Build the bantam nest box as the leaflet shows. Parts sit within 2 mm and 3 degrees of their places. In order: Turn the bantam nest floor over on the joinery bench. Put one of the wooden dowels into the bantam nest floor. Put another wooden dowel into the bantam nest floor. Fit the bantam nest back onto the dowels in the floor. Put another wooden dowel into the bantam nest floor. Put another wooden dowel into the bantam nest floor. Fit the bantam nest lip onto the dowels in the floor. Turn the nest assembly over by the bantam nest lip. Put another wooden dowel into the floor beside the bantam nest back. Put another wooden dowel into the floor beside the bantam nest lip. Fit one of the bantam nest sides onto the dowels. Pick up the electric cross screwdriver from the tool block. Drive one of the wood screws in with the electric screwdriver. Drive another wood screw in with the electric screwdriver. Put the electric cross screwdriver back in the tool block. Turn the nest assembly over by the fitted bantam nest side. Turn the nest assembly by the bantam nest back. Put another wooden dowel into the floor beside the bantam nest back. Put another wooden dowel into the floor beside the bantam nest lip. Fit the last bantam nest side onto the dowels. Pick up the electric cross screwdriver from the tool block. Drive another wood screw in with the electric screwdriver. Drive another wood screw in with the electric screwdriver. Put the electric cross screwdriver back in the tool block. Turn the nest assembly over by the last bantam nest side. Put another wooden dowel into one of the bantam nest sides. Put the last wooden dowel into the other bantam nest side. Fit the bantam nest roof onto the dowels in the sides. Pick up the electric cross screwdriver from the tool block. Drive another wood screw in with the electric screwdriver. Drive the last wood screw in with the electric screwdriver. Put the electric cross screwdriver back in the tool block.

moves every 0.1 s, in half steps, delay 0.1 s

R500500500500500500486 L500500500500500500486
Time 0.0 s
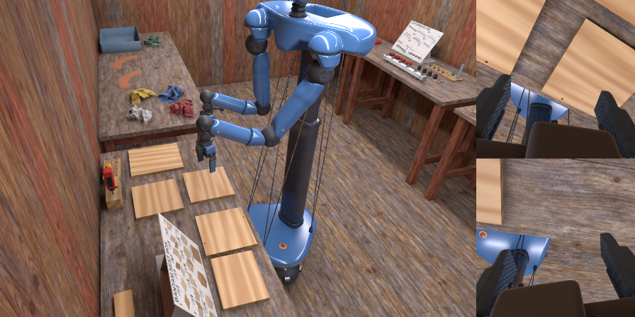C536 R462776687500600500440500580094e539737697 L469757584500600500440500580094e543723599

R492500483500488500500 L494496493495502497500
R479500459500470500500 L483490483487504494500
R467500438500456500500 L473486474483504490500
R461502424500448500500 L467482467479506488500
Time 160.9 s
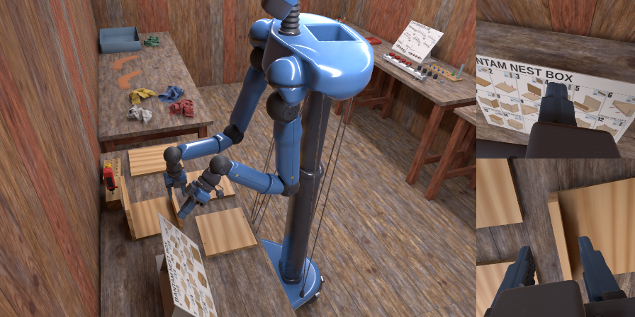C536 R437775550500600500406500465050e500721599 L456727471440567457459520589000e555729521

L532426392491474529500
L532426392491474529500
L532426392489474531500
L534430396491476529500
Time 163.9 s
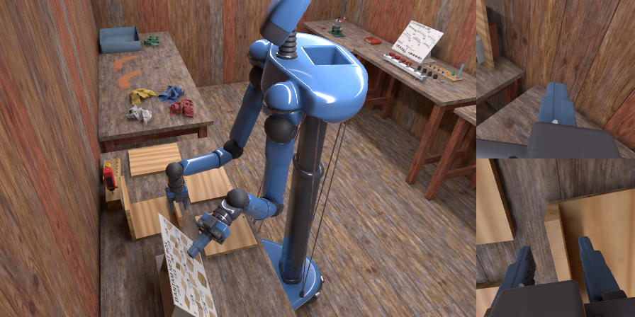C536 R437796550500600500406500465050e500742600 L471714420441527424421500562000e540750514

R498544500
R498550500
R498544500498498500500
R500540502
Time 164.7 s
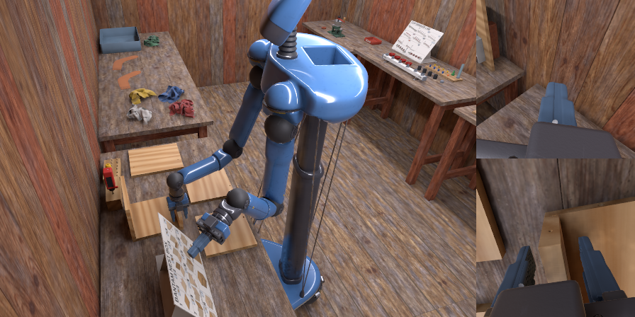C536 R437811551500600500407500464050e499741599 L471714420441527424421500562000e541750514

R500500500500500500460
R500500500500500500460
R500500500500500500460
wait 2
R500498500500500500463
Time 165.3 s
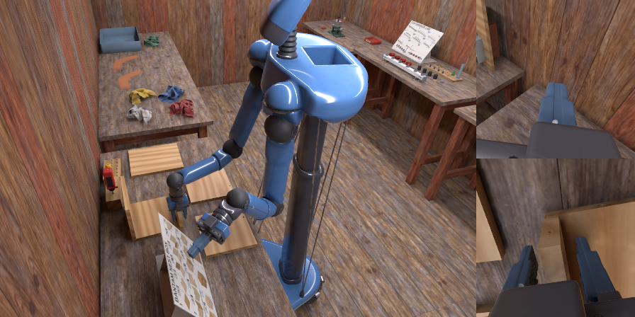C536 R437811551500600500407500464030e499741599 L471714420441527424421500562000e541750514

hold
hold
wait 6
R502470496485500495500
R505440489471500489500
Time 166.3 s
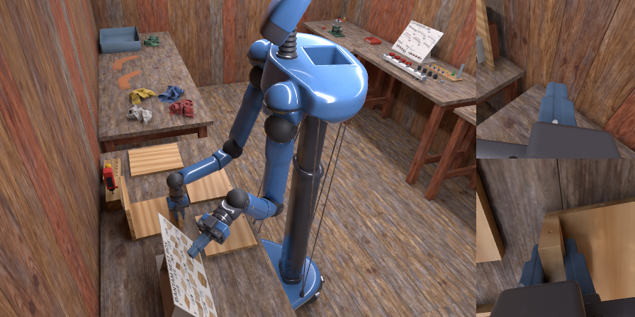C536 R437811551501600499407500464022e500742600 L471714420441527424421500562000e541750514

R508428481465500487500
R512426475465500487500
R515428470463500490500
R515434468463500490500
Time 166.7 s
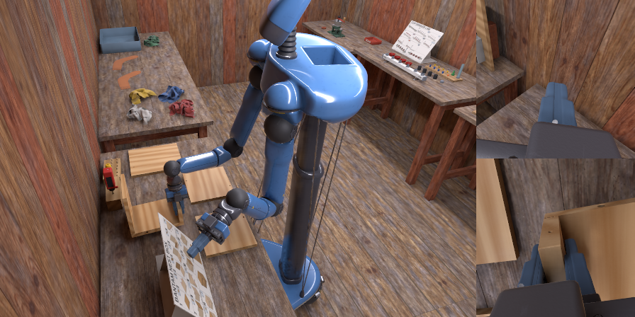C536 R438797547510597476406502466022e500743604 L471714420441527424421500562000e540750514

R515438468465500489500
R513440471465500489500
R512444477463500492500
R510448483463502492500
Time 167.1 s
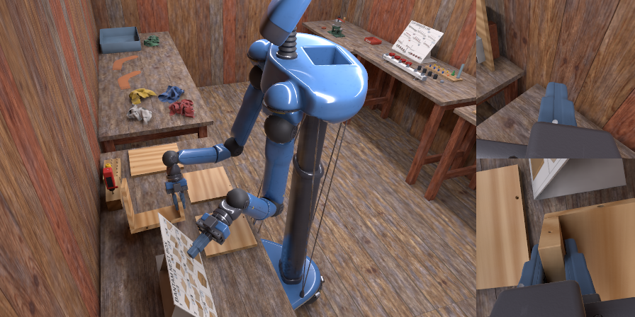C536 R442782539520583447406502466022e501744608 L471714420441527424421500562000e541750514

R509452491465502491500
R506454497465500491500
R501458506463500492500
R498464516463502492500
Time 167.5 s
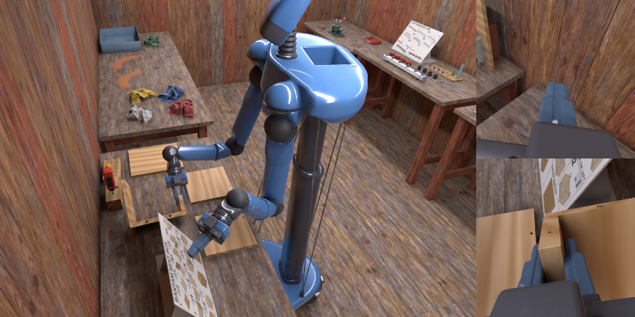C536 R444773538527562426406501467022e502745612 L471714420441527424421500562000e541750514

R493470529465502491500
R490476539465502491500
R485482550465500493500
R482486558465500495500
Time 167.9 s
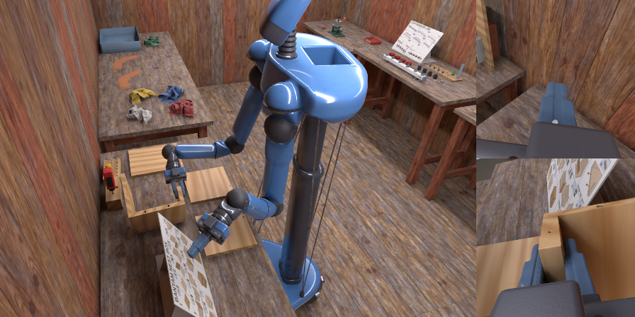C536 R442767545530536412405501468022e501745617 L471714420441527424421500562000e541750514

R480492558467500495500
R479500556469500495500
R482504546476500498500
R487506535482500500500
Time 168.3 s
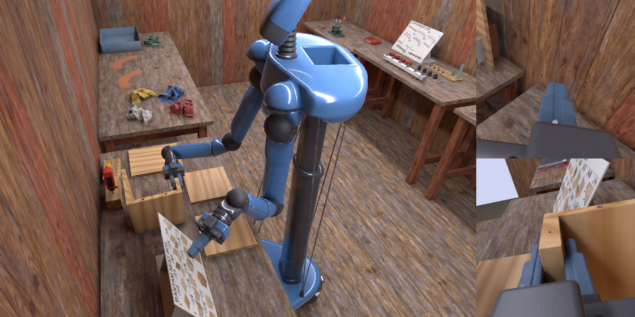C536 R437767558532511406405501468022e496743621 L471714420441527424421500562000e541750514

R491508527486500499500
R492510523488500497528
R495508513492500499500
hold
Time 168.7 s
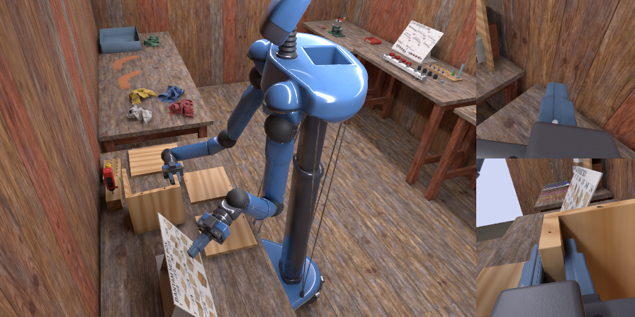C536 R435769564532498405405501468022e491741622 L471714420441527424421500562000e541750514

hold
R502502498
hold
hold
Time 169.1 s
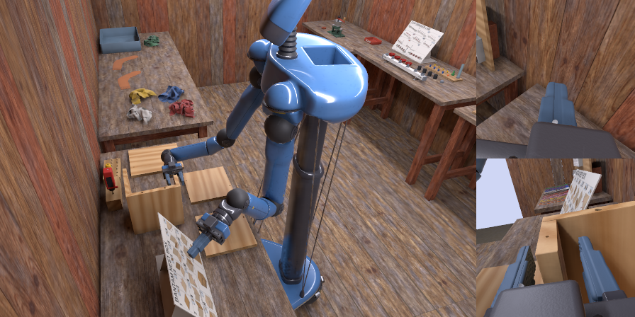C536 R435769564532499405405500468050e491741622 L471714420441527424421500562000e541750514

hold
hold
hold
R502502500
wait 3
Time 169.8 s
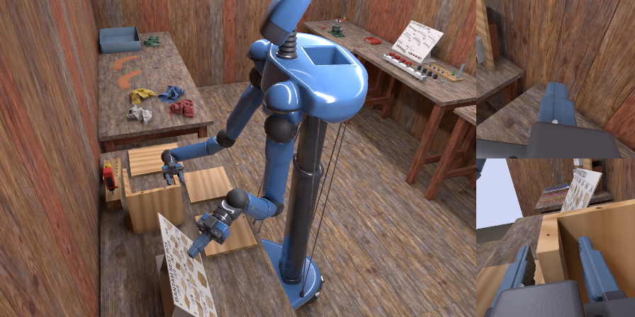C536 R435769564532499405405500468050e491741622 L471714420441527424421500562000e541750514

R492500525
R483502550
R476502567
R475502573502500500470
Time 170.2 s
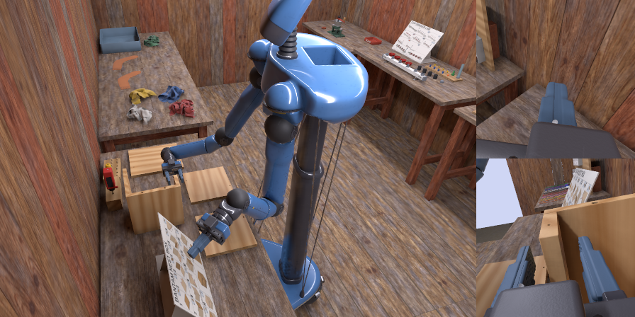C536 R432770573532499405405500468050e487739626 L471714420441527424421500562000e541750514

R472504565508504495500
R469508553515510488500
R459514548526518479500
R446520546535526472500
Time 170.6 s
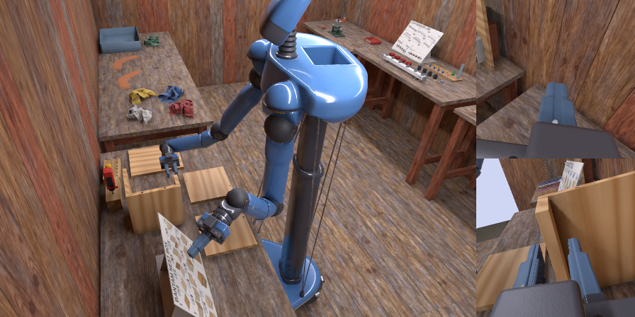C536 R424772586525507403404512476020e482736631 L471714420441527424421500562000e541750514

R440524546539532470500
R438524546539534470500
R436524548539534470500
R436524548539534472500
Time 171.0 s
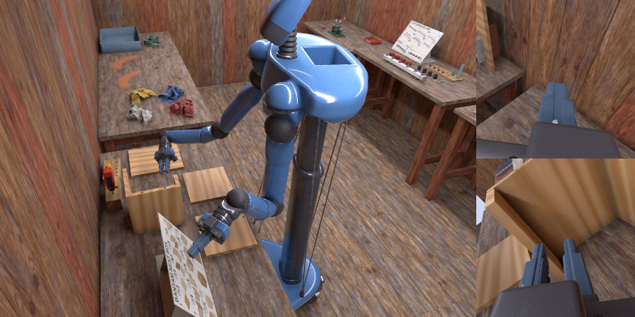C536 R412776595507530405406534503020e483736634 L471714420441527424421500562000e541750514

R439524550538536474500
R441522550538538474500
R443522552538540476500
R445520552538540476500
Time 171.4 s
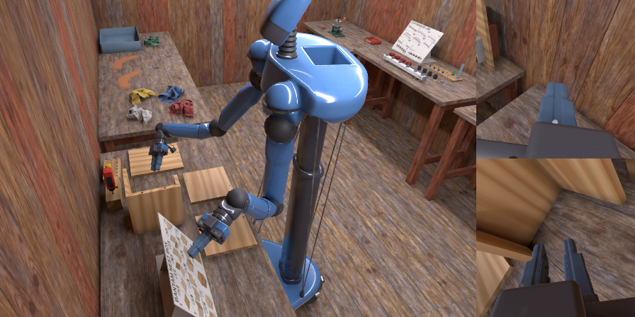C536 R399782607491556418421546540020e480734636 L471714420441527424421500562000e541750514

R447520553536542478500
R447518553536542480500
R453518555536544480500
R455514557536544482500
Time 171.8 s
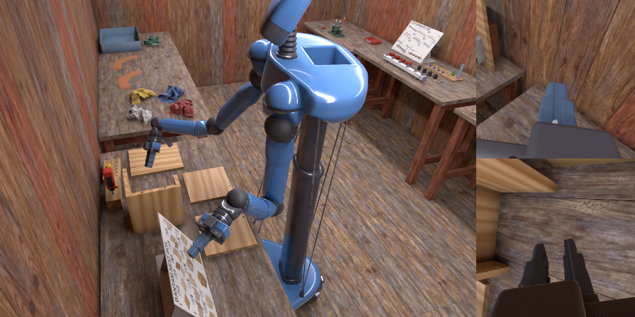C536 R387786619480579442447541574020e477732636 L471714420441527424421500562000e541750514

R459512556537544486500
R461510554537546488500
R463510556535548490500
R467508554535546492500
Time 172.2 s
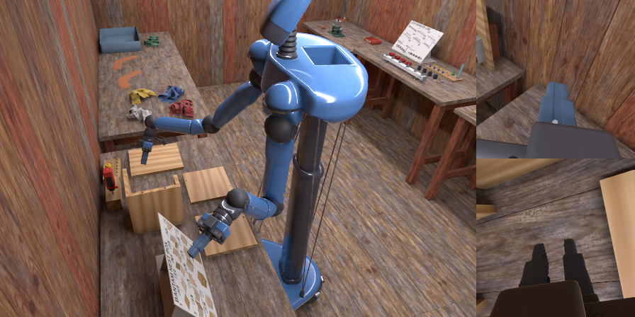C536 R376789633473594478486519597020e471727633 L471714420441527424421500562000e541750514

R475504549532540495500
R482500538526532497500
R492500521514518499500
R499500506
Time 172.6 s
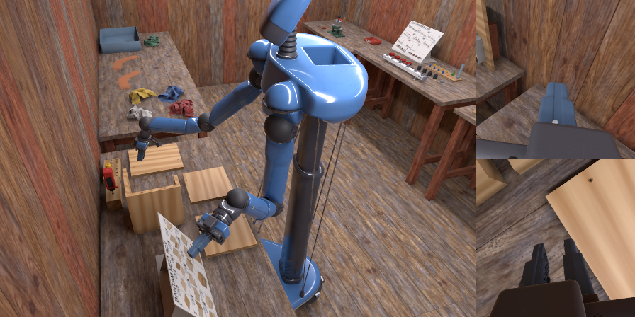C536 R372790641474596502510501600020e467724631 L471714420441527424421500562000e541750514

hold
hold
hold
B499496503
B500488508
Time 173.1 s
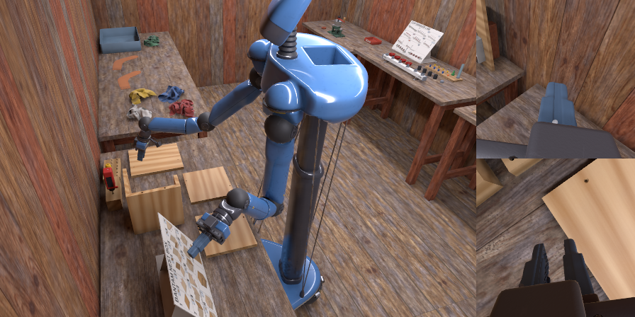C536 R372790641474596502509500600020e466724631 L471714420441527424421500561000e541750514

B500478514
R501502506500500500500 B500470520
B500463525
B501457528
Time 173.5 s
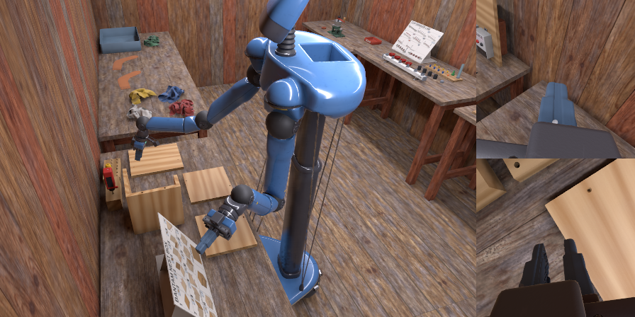C536 R367790642474596501503500600020e462724638 L479714427445527421418500557000e543750526

B501451532
B502447536
B502444538
B502442539
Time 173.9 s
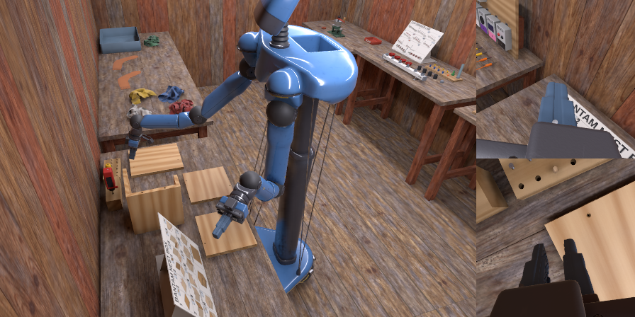C536 R357790645474596498493500600020e451724650 L491714443454527415412500548000e544750547

B502441540
B502442540
B502444538
B501446536
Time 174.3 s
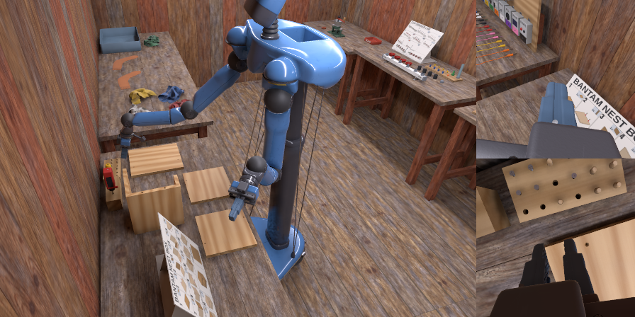C536 R345790646474596495481500598020e438724663 L503713463465527410407500536000e543750572

B501450533
B501456530
B501462526
B501469521
